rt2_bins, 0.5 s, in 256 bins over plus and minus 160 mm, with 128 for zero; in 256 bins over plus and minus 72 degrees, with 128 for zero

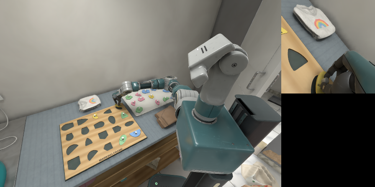R 488 -438 57, 0 -2 -100, 83 -56 1, 2, tips 15 35 124, 16 58 126, 7 45 64, -10 43 57, -22 41 52. Base. Camera 246 315 735, 6 -80 -60, -100 -9 2

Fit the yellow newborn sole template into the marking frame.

0 126 129 114 123 118 130 255 128 128 128 128 128 128 128 128 128 128 128 128 128 128 128 128 128 128
